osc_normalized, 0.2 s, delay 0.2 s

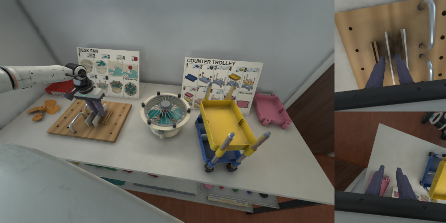R 577 -407 385, 0 0 -100, -42 91 0, 32. L 430 562 60, -1 1 -100, -25 97 1, 28. Base. Head 23 48. Camera 143 31 599, 62 26 -74, 39 -92 0

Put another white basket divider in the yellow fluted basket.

[0.000, 0.000, 0.000, 0.000, 0.000, 0.000, 0.49, 0.000, 0.000, 0.000, 0.000, 0.000, 0.000, 1.00, 0.000, 0.000, 0.000, 0.000, 0.000]
